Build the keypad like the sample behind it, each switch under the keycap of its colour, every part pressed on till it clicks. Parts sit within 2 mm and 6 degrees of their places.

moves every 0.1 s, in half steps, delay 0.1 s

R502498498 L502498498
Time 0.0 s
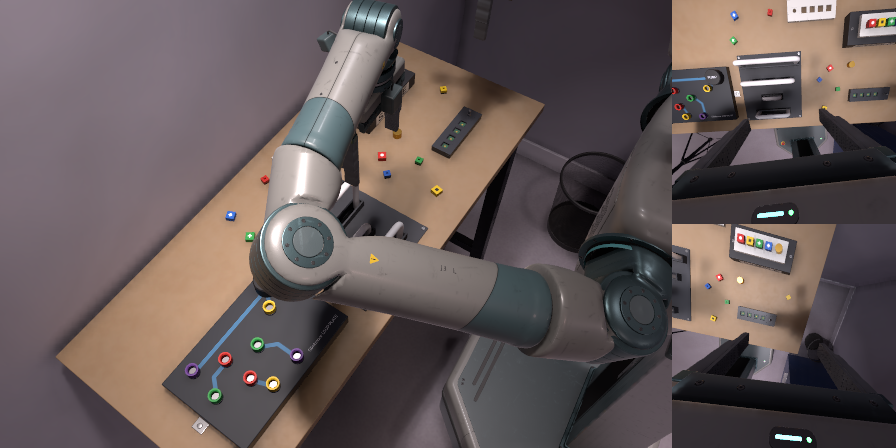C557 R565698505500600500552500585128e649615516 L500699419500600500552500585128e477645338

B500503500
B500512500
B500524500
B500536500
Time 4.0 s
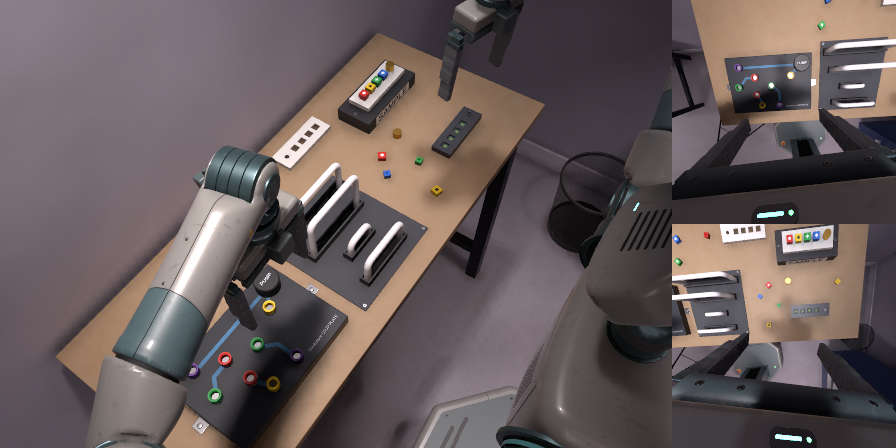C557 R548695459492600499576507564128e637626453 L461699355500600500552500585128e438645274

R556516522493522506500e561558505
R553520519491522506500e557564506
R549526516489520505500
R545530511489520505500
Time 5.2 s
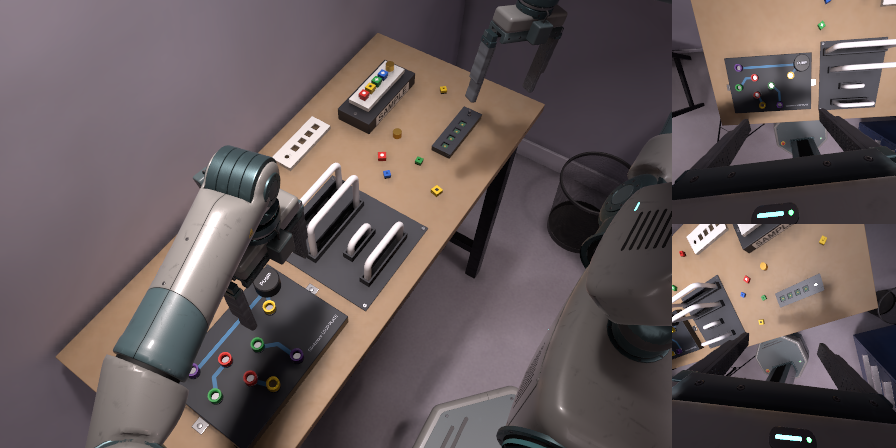C557 R564711463481596482589525538128e658663459 L461699355500600500552500585128e438645274

R474536475490498500500e463586535
R465532473492496500500e452582535
R461528472494494499500e444574535
R456524469493494497500e436566535 Le500500502
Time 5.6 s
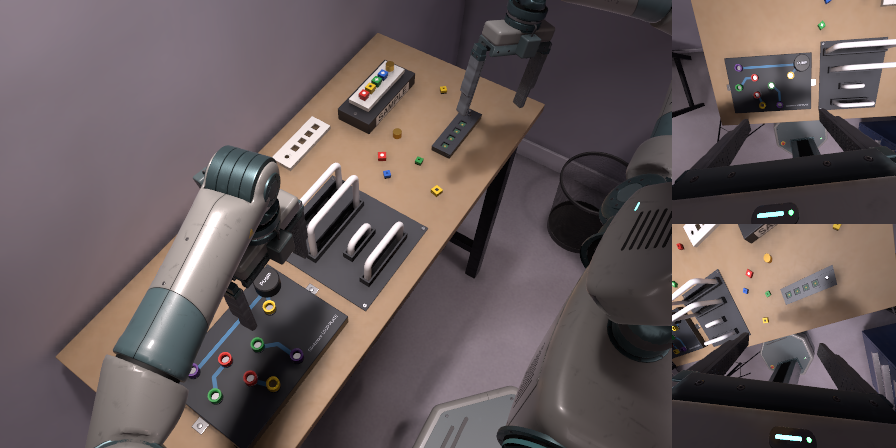C557 R559718459481595476589527537128e654676463 L461699355500600500552500585128e438645274

R454518467495492497500e432558535
R450514466497490497500e424550535
R446510467501488496500e416540535
R448504468503488495500e415528531
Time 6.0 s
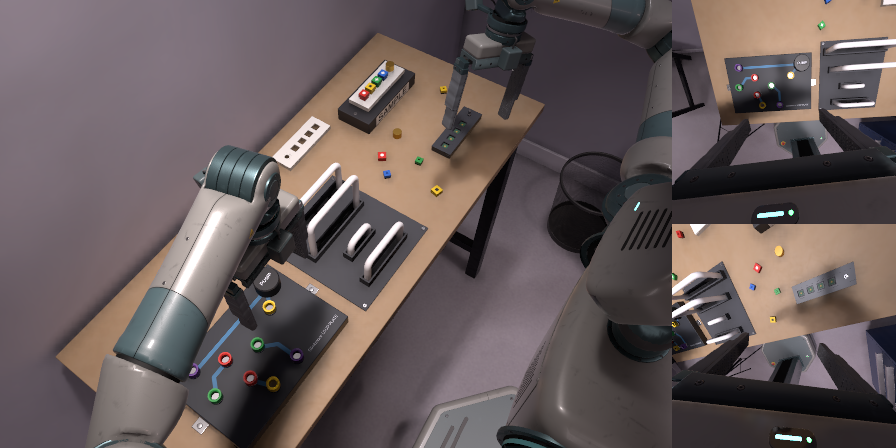C557 R551721454484595473587526541128e641687470 L461699355500600500552500585128e438645274

R450500468505488495500e420518528
R452496469507490494500e415508525
R453492471509490494500e415500523
R455488473511490495500e420496520
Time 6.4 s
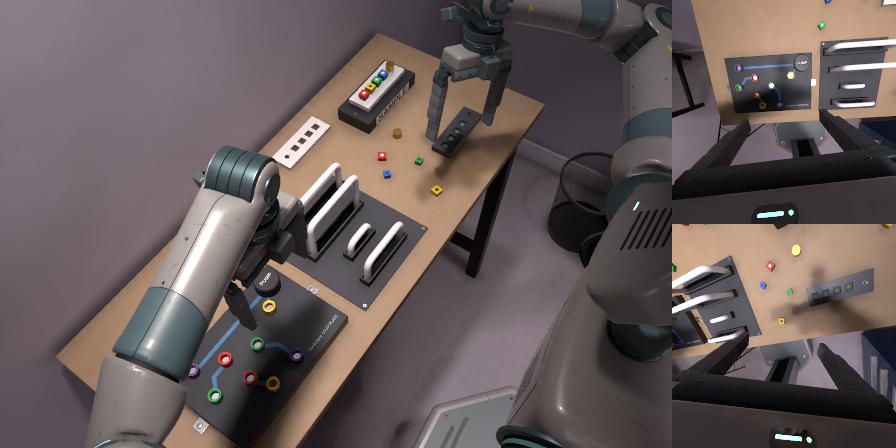C557 R543722450488596474586523546128e631689473 L461699355500600500552500585128e438645274

R458486475511490495500e424490517
R460484476513490495500e425482514
R462482478513490495500e427478512
R465480481515490495500e431476511
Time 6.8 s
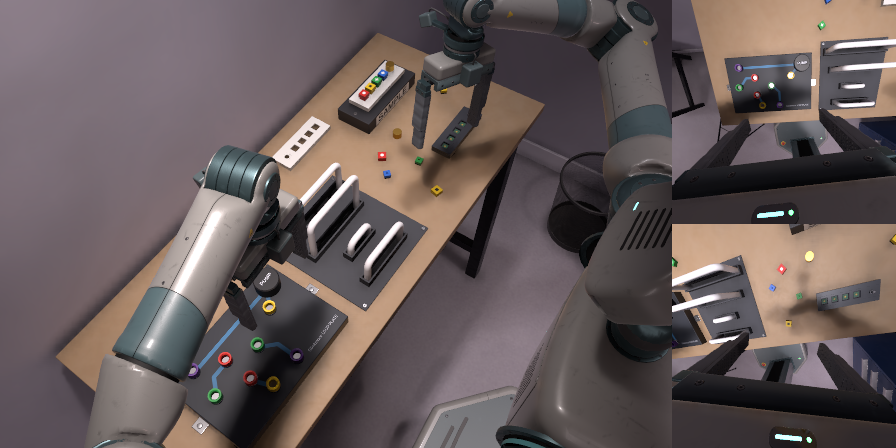C557 R535719446493598481583516553128e616687477 L461699355500600500552500585128e438645274

R469478482515492495500e434474508
R474478485515494495500e441474503
R476478485514494497500e445472502
R479482486514494497500e453476502
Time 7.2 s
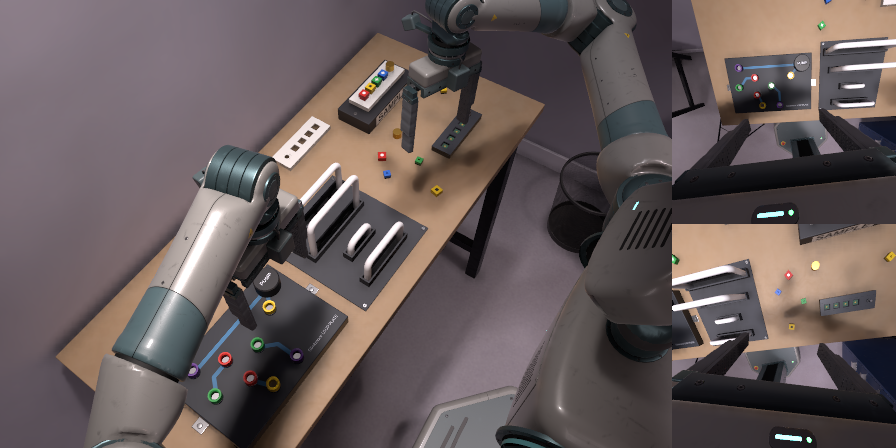C557 R531716444497599489581509558128e606683478 L461699355500600500552500585128e438645274

R481482490512496497500e457472499
R484482491512496497500e459476499
R486482493510498498500e469474499
R488484492510498498500
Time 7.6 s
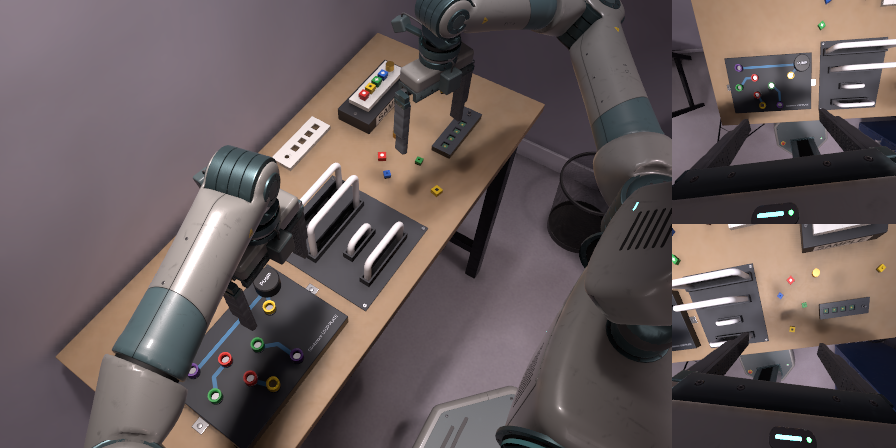C557 R528714443499600495580504560128e601679478 L461699355500600500552500585128e438644274

R490488494508498498500
R495490495506498499500
R497492495504498499500
hold
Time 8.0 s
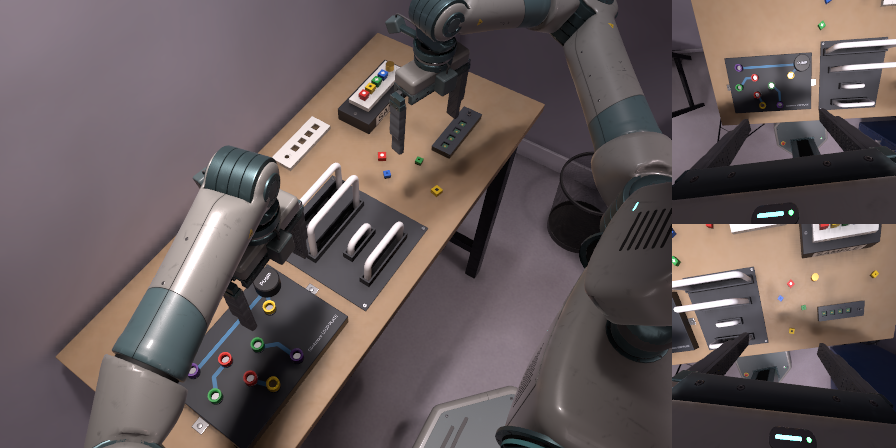C557 R526712442500600499579501561128e597676478 L461699355500600500552500585128e438645274

R499496496
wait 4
R503496495
hold
hold
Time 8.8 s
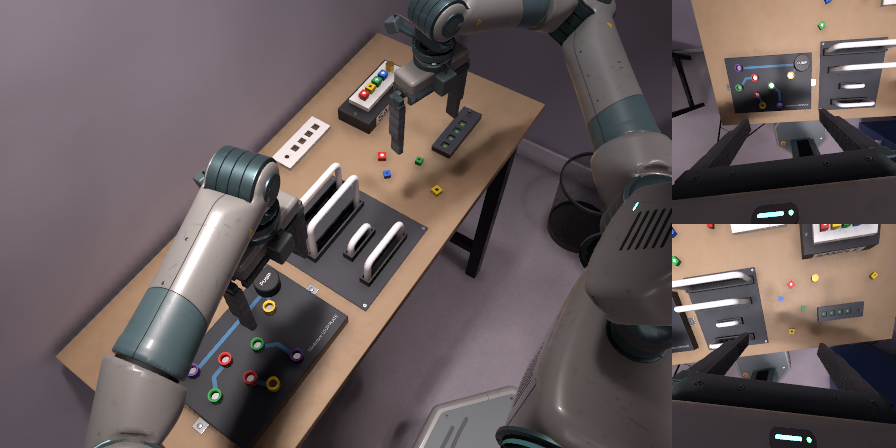C557 R526712442500600500579500561128e597676478 L461699355500600500552500585128e438645274

hold
hold
R468498503500500500460e477480497 L495498489
R434498506500500500460e456460493 L491498479
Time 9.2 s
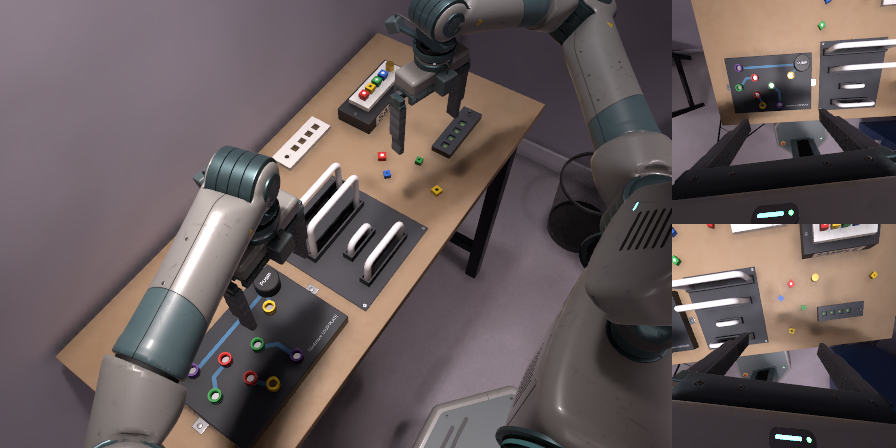C557 R526712442500600500579500561126e597676477 L461699355500600500552500585128e438645274

R396500511500500500460e428444487 L485498470
R376502513502500500460e408444481 L480500465
R364506515502500500460e395460478 L480500463
R361510518502500502460 L480500463
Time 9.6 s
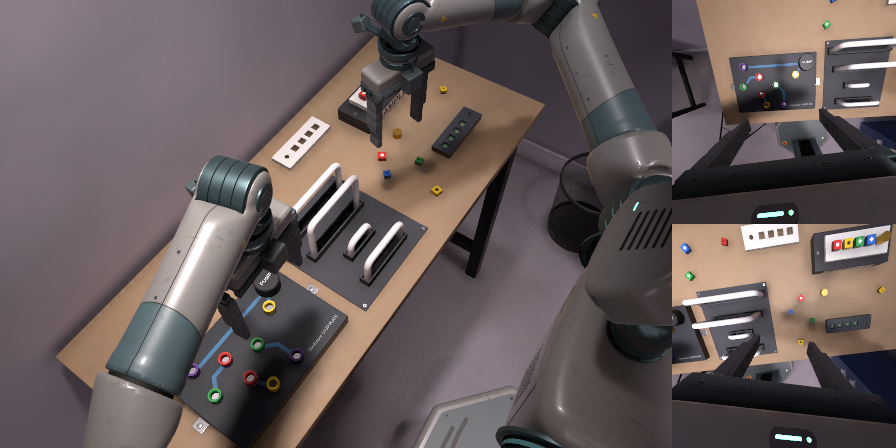C557 R510712444501600499579500561088e587669476 L459699351500600500552500585128e438645270

R360514516 L479498462
R360520516502500502460 L479498462
R360526516502500502487 L479498460
R360532516 L476498458
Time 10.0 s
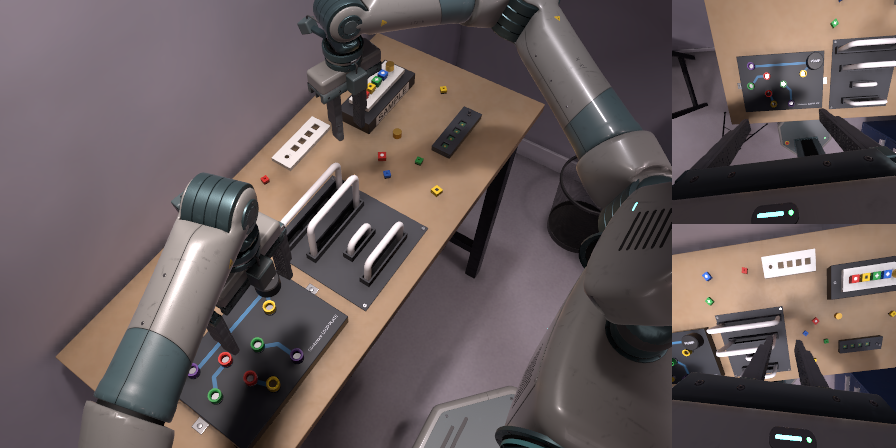C557 R487715447501600499579499561036e569666471 L455699345500600500552500585128e437647264

R364540515 L476498458
R368550515 L476498458
R372562516 L478498458
R381574516 L479498460
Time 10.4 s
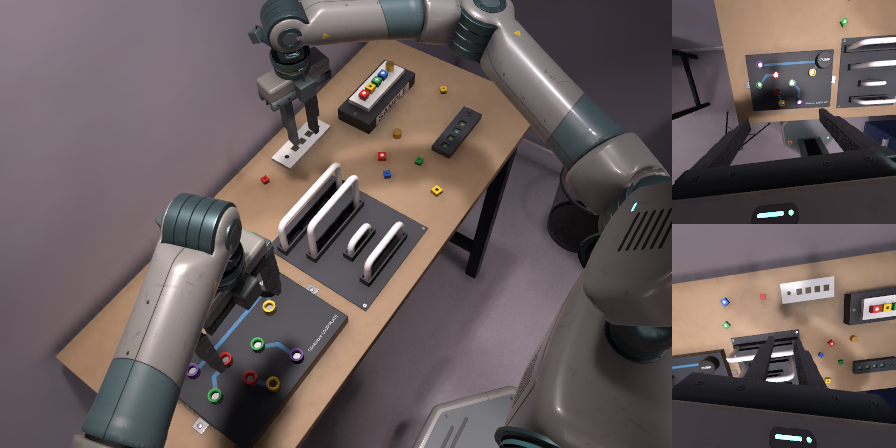C557 R465721450501600500579499561037e550668464 L451699338500600500552500585128e437649257

R392588513 L479498460
R406602512 L479498462
R426612508 L482498463e505506466
R446616506 L483498467
